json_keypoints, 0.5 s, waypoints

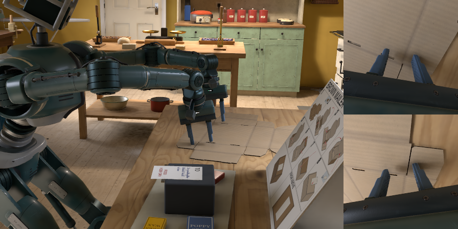R 560 0 22, 14 22 -97, -96 -22 -19, 49. L 573 237 21, 18 -15 -97, -98 -4 -18, 48. Base. Camera 778 -1389 500, -21 94 -27, 97 22 1
{"right": {"points": [543.9, -26.5, 137.6, 593.4, 7.5, 28.1, 527.5, -7.4, 15.3]}, "left": {"points": [550.8, 255.9, 137.8, 539.1, 235.9, 15.2, 606.1, 238.7, 27.2]}, "base": [0.0, 0.0, 0.000]}

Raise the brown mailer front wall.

{"right": {"points": [514.3, -53.0, 129.9, 563.3, -19.7, 19.9, 496.3, -35.1, 7.5]}, "left": {"points": [498.6, 229.5, 130.1, 484.4, 209.0, 7.6, 552.9, 211.8, 19.0]}, "base": [-0.1, -0.1, 0.000]}
